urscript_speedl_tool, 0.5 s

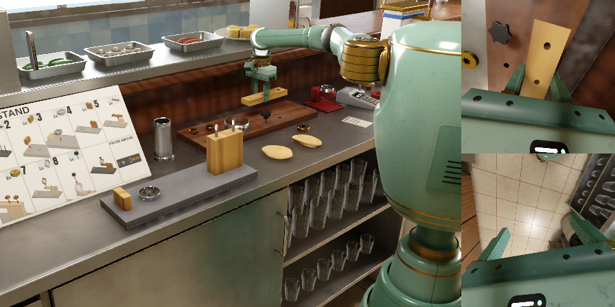R 954 374 1331, 0 100 0, -92 0 39, 110. L 113 565 1660, 1 100 0, -67 0 74, 45. Base. Camera 1557, 0 43 90, 100 -1 0

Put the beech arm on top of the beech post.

speedl(in_tool([0.000, 0.000, 0.000, 0.00, 0.00, 0.00]), a=5) # right
rq_move(0) # right
speedl(in_tool([0.206, -0.118, -0.078, -0.01, 0.01, -1.54]), a=5) # left
rq_move(183) # left
set_base([0.000, 0.000, 0.000])
